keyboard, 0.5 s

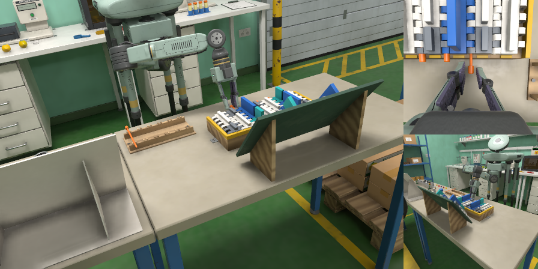R 53 561 1160, 14 94 -32, -92 0 -39, 24. Base. Camera 1462, -5 51 86, 99 10 0

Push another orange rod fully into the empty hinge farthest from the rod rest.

> a21 w19
